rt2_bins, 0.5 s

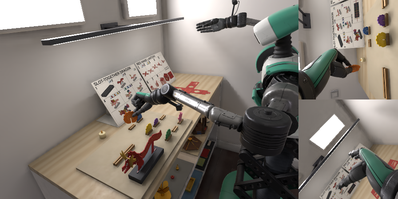R 469 -229 492, 82 56 -14, 56 -83 -2, 96, tips 15 -12 123, 21 106 124, 4 106 125, -13 107 122, -28 104 102. L 597 389 181, 59 48 -65, -70 71 -12, 0, tips 15 -39 124, 17 -52 126, 6 -45 64, -10 -42 57, -22 -41 52. Base. Camera 155 942 580, 49 -76 -43, -86 -50 -10

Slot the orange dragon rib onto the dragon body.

0 128 128 128 128 128 128 0 128 128 128 128 128 128 128 128 128 128 128 128 128 128 128 82 176 129 125 128 58 255 128 128 128 128 128 128 128 128 128 128 128 128 128 128 128 128 128 128
